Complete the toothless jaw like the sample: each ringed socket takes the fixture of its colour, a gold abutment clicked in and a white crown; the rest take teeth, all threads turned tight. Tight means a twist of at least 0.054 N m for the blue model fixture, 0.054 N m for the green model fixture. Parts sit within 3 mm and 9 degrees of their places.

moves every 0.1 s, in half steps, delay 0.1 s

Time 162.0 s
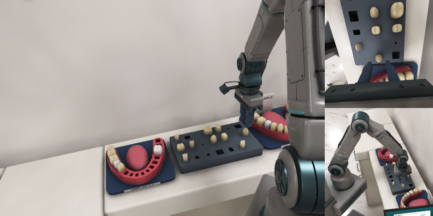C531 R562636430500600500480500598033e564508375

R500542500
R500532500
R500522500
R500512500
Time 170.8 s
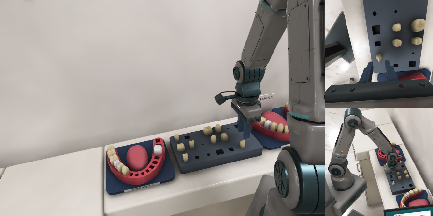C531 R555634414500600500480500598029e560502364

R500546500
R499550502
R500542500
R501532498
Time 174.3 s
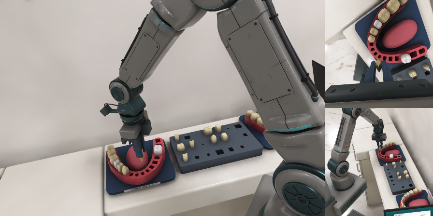C531 R466627391501600500526500596015e521507358

R473502493
hold
hold
hold
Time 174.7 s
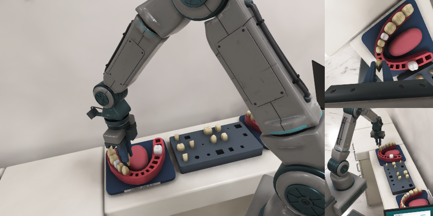C531 R459627389500600500531500595015e517510358

R498522499
R498542499502500501500
R498552501
R500552500
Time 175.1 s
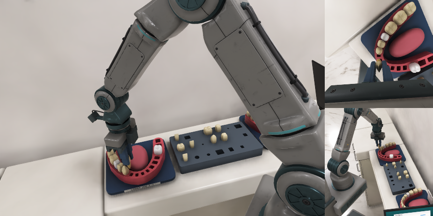C531 R458632389500600500532500595015e514511359

R500548500
R499542502
R502530501
R500520500
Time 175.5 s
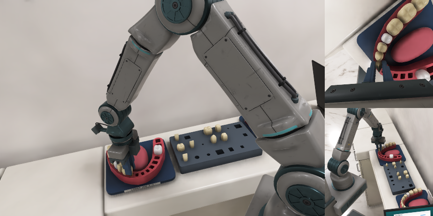C531 R458642389500600500531500595015e509516363

R500510500
hold
hold
R500502500500500500510
R500502500500500500507
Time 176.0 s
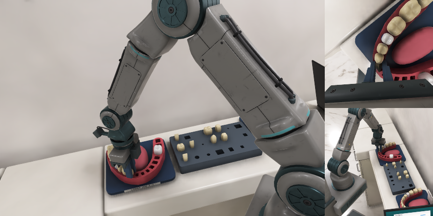C531 R458645389500600500532500595015e508517363

hold
hold
R500492500
R500480500
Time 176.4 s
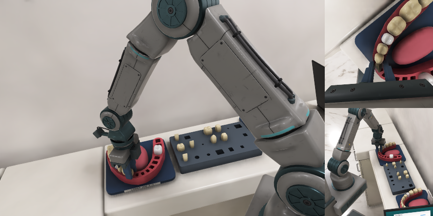C531 R458645389500600500532500595022e508518363

R500464500
R500452500
R514452508500496500500
R537460522500490500500
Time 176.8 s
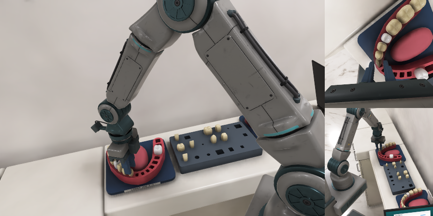C531 R458638389500600501531499595022e511514361

R564474538498484499507
R588490550498480499500
R600498558500476500500
R602500560501472498500
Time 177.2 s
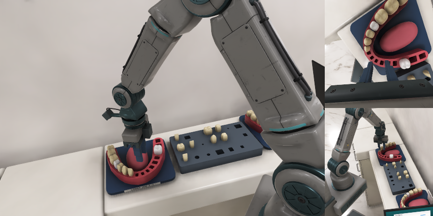C531 R471632397500600500521500598029e522509363

R600500560501472498500
R602500560501472498500
R597500555500474500500
R586502550500476500500
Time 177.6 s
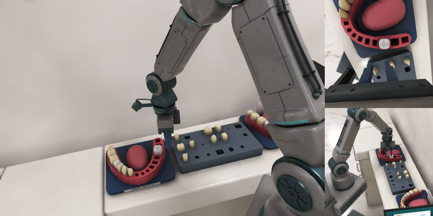C531 R494632410500600500500500600029e534507368

R570506541501478498500
R550510530501480498500
R529510516500486500500
R513504506
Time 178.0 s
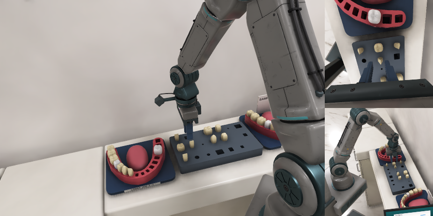C531 R509633419500600500483500598029e543507372

hold
R500500500
hold
R500512500
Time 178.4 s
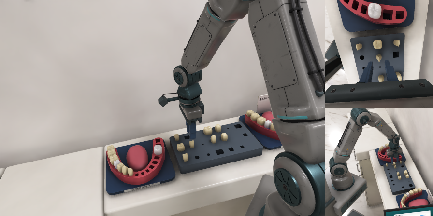C531 R511634419500600500480500598029e544508373

R500534500
R499548502
R499548502500498500500
R502538501
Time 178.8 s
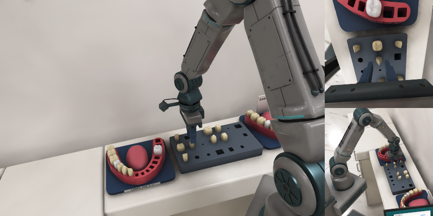C531 R511640420500600500480500598029e542511377

R501526498
R500516500
R500510500
hold
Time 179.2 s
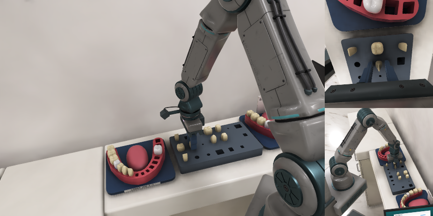C531 R511646420500600500479500598029e540514381

hold
R500500500500500500471
hold
hold
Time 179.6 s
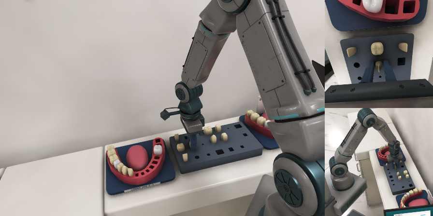C531 R511647420500600500479500598016e539514381

hold
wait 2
R500480500
R500458500
R500438500
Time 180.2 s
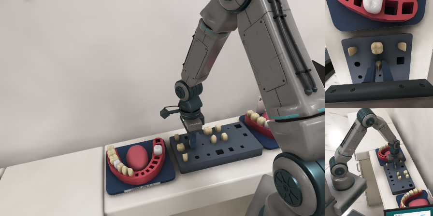C531 R511644420500600500479500598015e540513380

R495428497
R470428480500504500500
R440440459500508500500
R412466443500508500500
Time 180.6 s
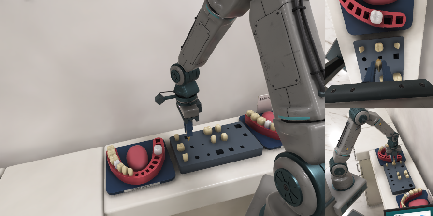C531 R507629417500600500482499598015e543506370

R394488432500510500500
R387500426498512499500
R387500426498512499500
R394500432499512502500e451512491
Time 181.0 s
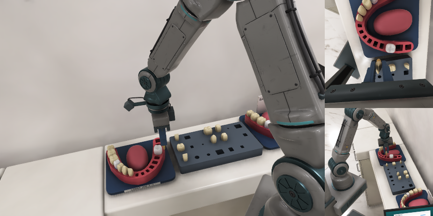C531 R484627402501600500490500599015e534505363

R407502438499512502500
R428504452499510502500
R449504468500508500500
R475502485
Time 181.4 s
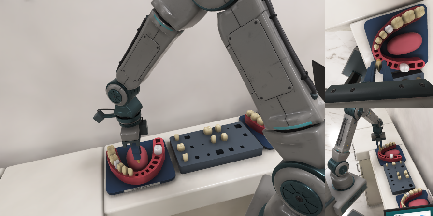C531 R465627390500600500498500600015e523508361

R493500496
hold
hold
R500520500
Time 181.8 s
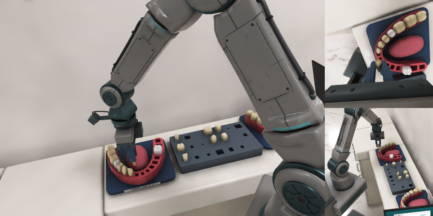C531 R463627389500600500499500600015e521508361

R499542498
R498554499
R500552500
R502548501
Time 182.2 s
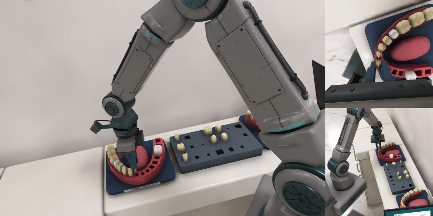C531 R463636389501600500499500600015e517512363

R500542500
R500530500
R500520500
R500510500
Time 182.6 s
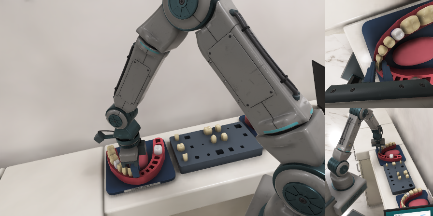C531 R463644389500600500499500600015e513516366

hold
hold
R500500500
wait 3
R500500500500500500510
R500500500500500500507
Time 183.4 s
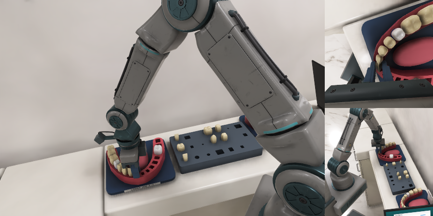C531 R463645388500600500499500600016e512516367

hold
hold
R500496500
R500484500
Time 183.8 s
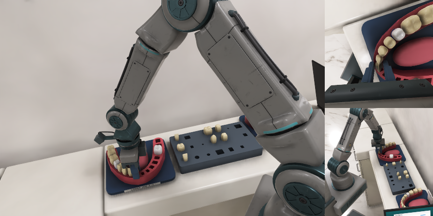C531 R463645388500600500499500600022e512516367

R500470500
R500456500
R503452503500508500500
R509462506500526500500
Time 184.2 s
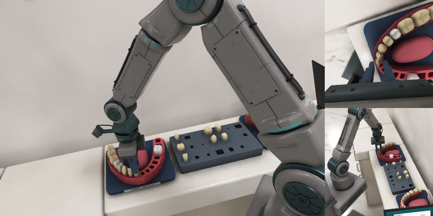C531 R463637389500600500500500600022e515513364

R517476513500546500517
R527486522500560500500
R538492529500568500500
R543494534499574502500
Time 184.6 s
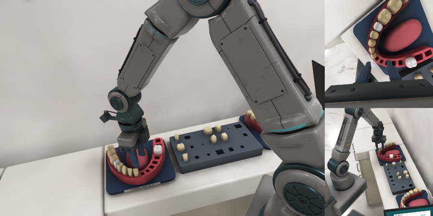C531 R468632392500600500536500593039e519510361

R545498535499580502500
R547500535500586500500
R544500537500590500500
R546500537500594500500
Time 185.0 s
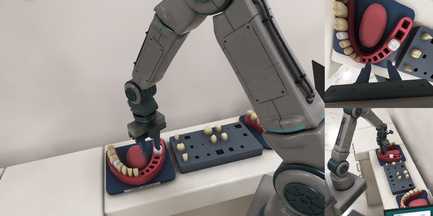C531 R478632400500600500584500554039e521508359

R547500535500596500500
R547500535500596500500
R545500535500594500500
R543500534500592500500
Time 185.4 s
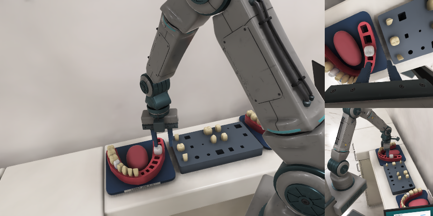C531 R488632408500600500599500484039e521507359

R538502529500590500500
R535502526500586500500
R531502525500580500500
R525502521500572500500
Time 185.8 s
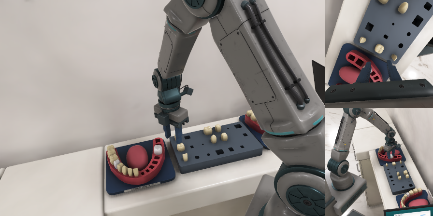C531 R496632414500600500567500426039e520508359

R521504516500566500500
R513508512500558500500
R509508506502542501500
R505504503502522501500
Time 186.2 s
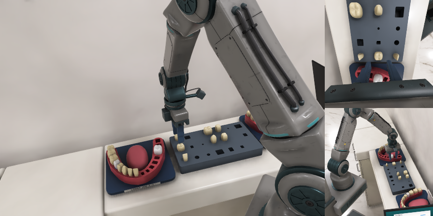C531 R500634417500600500526500403039e517510359

R502500501500506500500
hold
hold
R502524501
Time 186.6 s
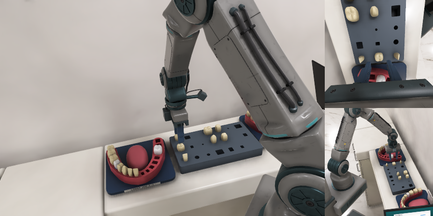C531 R500634417500600500520500402039e516510359

R504546501
R501550502
R502542501
R500532500
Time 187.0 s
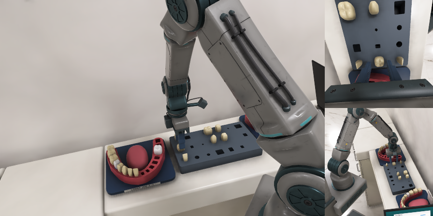C531 R501642418500600500520500402039e514514363

R500522500
R500512500
R501506498
hold
